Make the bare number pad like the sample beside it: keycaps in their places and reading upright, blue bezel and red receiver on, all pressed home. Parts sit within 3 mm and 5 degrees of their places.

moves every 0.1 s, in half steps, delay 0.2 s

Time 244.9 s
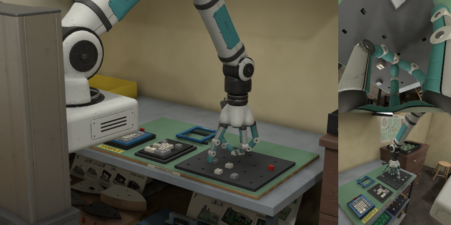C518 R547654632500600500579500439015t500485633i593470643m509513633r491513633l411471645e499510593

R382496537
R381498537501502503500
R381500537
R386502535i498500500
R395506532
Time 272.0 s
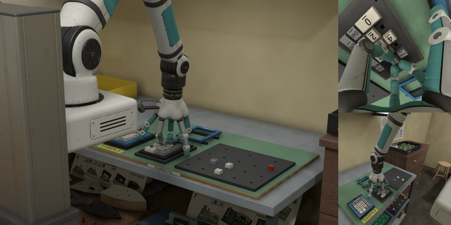C518 R500658662494600505562500578015t500485632i591470645m509513633r491514633l411471645e478510610

hold
hold
R498504495
R498498495t500504498m496494495r504493495
R498498495t500502499m498498498r502498498
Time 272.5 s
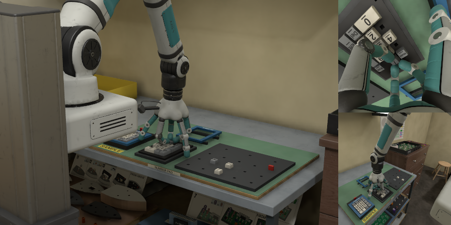C518 R500659662494600505562500578016t500486631i591470645m509514633r491514633l411471645e478510610

Rt500500499m500501500r500501500
Rt500499499
Rm501501500r499501500
R499494497t500499500
R499488497
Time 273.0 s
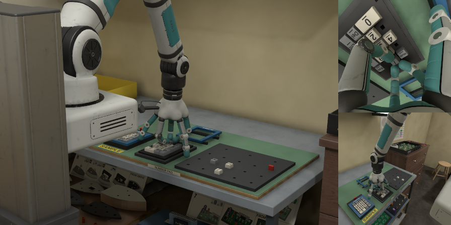C518 R500658662494600505562500578017t500485630i591470645m509514633r490515633l411471645e478510610

hold
Ri505498497l494498497
Rt500499502i512496492l486495492
Rt500498502i513496492l484495491
R501496498i513496491l485495490
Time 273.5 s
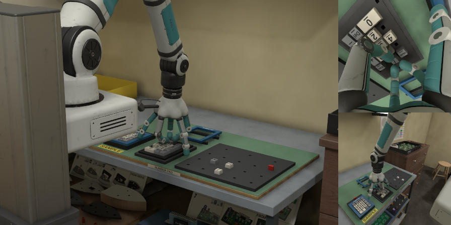C518 R500657662494600505562500578018t500484630i593469644m510515633r490515633l408470644e478509609

R501490498i511497491l489497491
R503486499501500498500l494498495
R507488505505500493500i506498495l496499496
R509494510507500488500l497499497
R511498511508500486500l496499496
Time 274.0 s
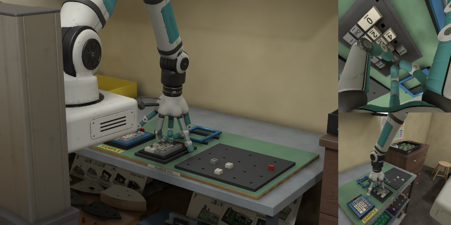C518 R501655662495600506562499578019t500483632i610464631m510515633r490515633l391465633e477508609

R511500511509500489500l498499498
R507504505
R502508501
R498510499501502498500l496499496
R496512498
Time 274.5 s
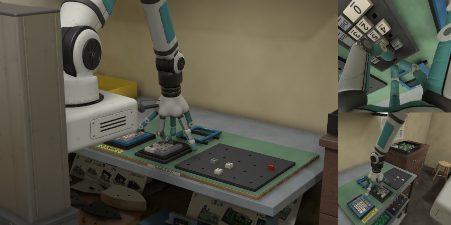C518 R503656665504599512562489578019t500483632i613463629m510515633r490515633l391465633e476508609

R495514496t500498502
R498516495l498499498
R499516497t500496505
R501516498t500495506
Rt500494507l496499496
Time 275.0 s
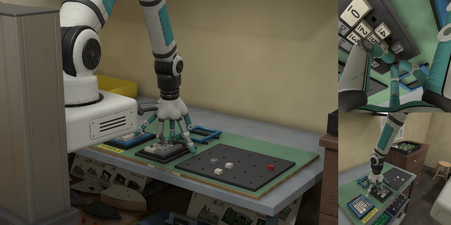C518 R502658665504599511562488577018t500485629i613463629m510515633r490515633l391465633e476509610

Rt500493508
Rt500492508
Rt500492509l498499498
R499508497t500491509
R499492497t500490510
R500478494t500490509l496499496
R509472478500514500500
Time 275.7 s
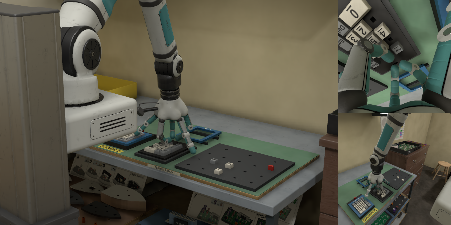C518 R502658665504599511562488577018t500484631i613463629m510515633r490515633l391464633e476509610

R520472456499532502500t500497501
R538476429497552503500t500505496l498499498
R552484407495572502500t500507494
R559492395496584505500
R562496389496588505500l496499496
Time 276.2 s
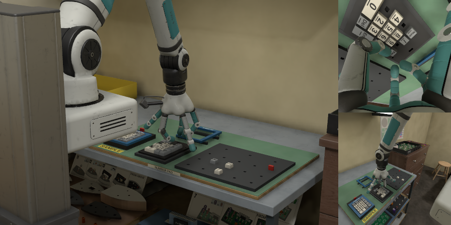C518 R509652654506600508583491555023t500478637i613463629m510515633r490515633l391465633e477503604

R565498386495588507500
R564500388497588507500
R562500389498586506500
R556500398498578506500
R541500422500560504500
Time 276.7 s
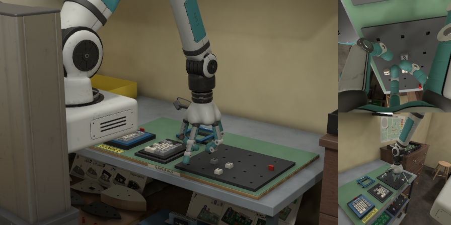C518 R526652624503600501597497475020t500482633i613463629m510515633r490515633l390465632e488499591

R528500449499540502500
R513498473500520500500
hold
hold
hold
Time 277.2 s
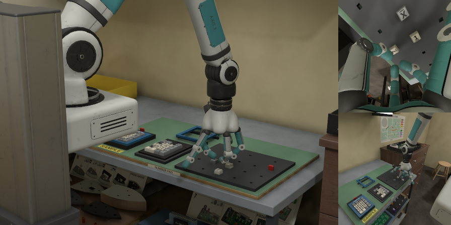C518 R534652608500600501579501438020t500482633i613463629m510515633r490515633l390465632e495499582

R500500500
hold
R501508498
R501518498
R498526499
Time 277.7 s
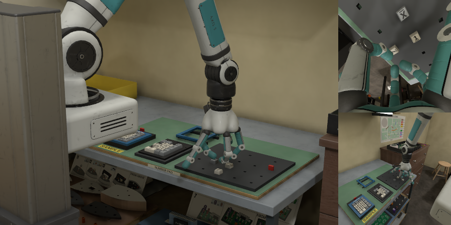C518 R534652609500600500579500439020t500482633i613463629m510515633r490515633l390465632e495499582

R498526499
R499522497
R499518497
R499512497
R499508497
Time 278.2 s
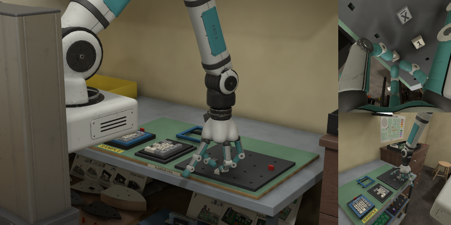C518 R534659609500600500579500439020t500482633i613463629m510515633r490515633l390465632e498503584

hold
hold
Rt500502500m499498500r501498500
Rt500505500m497496500r503495500
Rt500505500m497496500
Rt500505500m497496500r503495500
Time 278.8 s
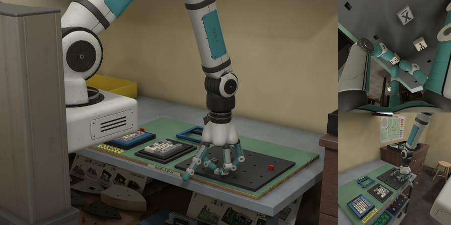C518 R534660609500600500579500439018t500483633i613463629m510514633r490514633l390465632e500505585

Rt500502498m499498498r501498498l497499497
Rt500504496i498501502m498497496r503497496l499499499
Rt500506494i494502505m497495495r504495494l502501502
Rl505502504
Ri494502505l507502505
